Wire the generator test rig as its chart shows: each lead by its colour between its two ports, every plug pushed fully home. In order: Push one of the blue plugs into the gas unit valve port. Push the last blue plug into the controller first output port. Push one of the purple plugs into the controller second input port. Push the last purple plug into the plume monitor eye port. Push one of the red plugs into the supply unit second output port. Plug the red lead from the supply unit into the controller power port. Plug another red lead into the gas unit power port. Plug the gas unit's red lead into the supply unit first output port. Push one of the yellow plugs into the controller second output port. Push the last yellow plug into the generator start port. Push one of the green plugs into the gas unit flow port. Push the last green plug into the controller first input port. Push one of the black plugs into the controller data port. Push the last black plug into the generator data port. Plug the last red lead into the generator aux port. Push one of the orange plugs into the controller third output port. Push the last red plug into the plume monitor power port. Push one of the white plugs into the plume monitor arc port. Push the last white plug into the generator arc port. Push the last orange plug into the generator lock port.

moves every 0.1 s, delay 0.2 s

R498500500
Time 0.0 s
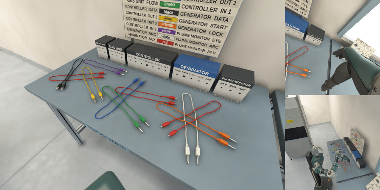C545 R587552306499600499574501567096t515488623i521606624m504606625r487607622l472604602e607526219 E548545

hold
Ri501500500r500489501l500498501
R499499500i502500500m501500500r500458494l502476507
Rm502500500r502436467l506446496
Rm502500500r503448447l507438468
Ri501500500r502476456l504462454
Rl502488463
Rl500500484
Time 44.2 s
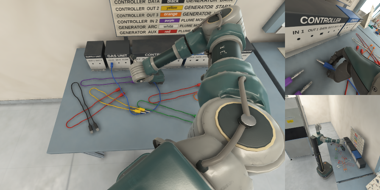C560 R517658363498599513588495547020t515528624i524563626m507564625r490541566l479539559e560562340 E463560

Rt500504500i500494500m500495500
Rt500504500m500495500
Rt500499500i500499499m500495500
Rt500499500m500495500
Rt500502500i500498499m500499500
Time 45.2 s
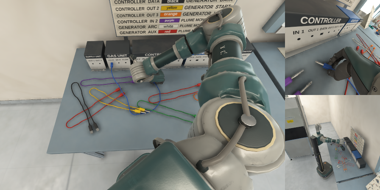C560 R517658363498599513588495548008t515533625i524556626m506554625r491541564l479539558e561562340 E463560

R500474499501501500500i497489496
R500458499501503500500t502519494r499500497l500500498
R498455499500507500500r499500497l500500498
R497464500500513500500
R496480501500519499500i497489496r500501497l500501498
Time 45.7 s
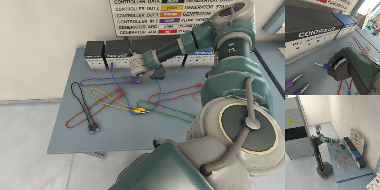C560 R517645362499599514589495545007t514533624i525555626m507554625r490540560l479540554e564558339 E463560

R495496501500523499500
R495509501500522500500e481505507
R497517500500516500500r500501499l500501499e482506506
R499517499500510500500e489508503
R500512499e495507501
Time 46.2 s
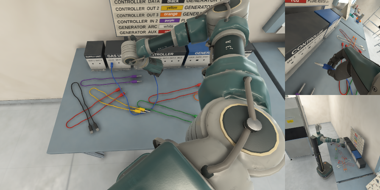C560 R516641363504599513599495511007t514533624i524555626m507555625r490541557l479541552e560556341 E463560

R500507499r500501499
hold
hold
hold
R500500503500503500500
R499501508501506500500
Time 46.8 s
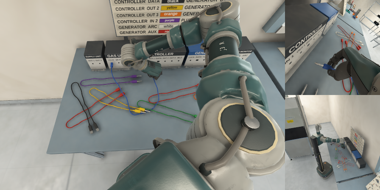C560 R515646363505599513600495505007t514533624i524555626m507555625r490542556l478541551e556559342 E463560

R499502517502509500500
R499503523502511500500
R499502523502509501500
R499500519501505501500
R499499513
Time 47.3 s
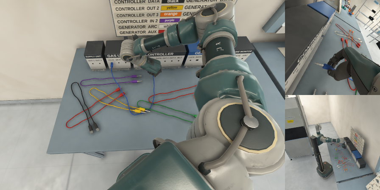C560 R515647371507599514600494492007t514533624i524555626m507555625r490542556l478541551e553560343 E463560

R499499508
R500499505
R500499502
R500499500
hold
